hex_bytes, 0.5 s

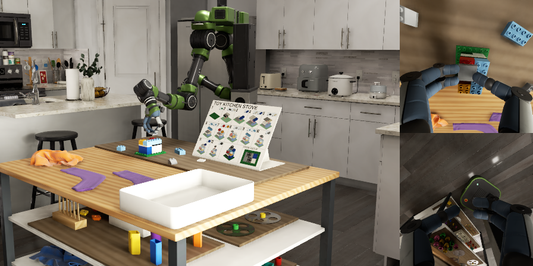R -112 415 3288, 0 100 0, 94 0 35, 21, tips 0 -19 129, 12 18 131, -12 18 131. L -237 430 2400, 0 100 0, 73 0 -69, 21, tips 0 19 128, 12 -19 131, -12 -19 130. Base. Camera 1410, 0 18 98, 100 0 0

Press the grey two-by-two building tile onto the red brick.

800800800800800800D658008008008008008008008008007EA7ED9067FF80381BF2F800800800800800800800800800800800800
